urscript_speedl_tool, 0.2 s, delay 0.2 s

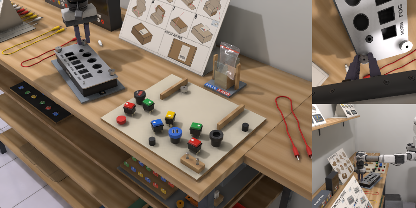R -284 669 1287, -1 100 0, -91 -1 -41, 20. Base. Camera 736, -2 60 80, 100 4 0

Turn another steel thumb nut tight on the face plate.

speedl(in_tool([-0.003, -0.003, 0.000, 0.00, -0.05, 2.06]), a=5)
rq_move(254)
set_base([0.000, 0.000, 0.00])
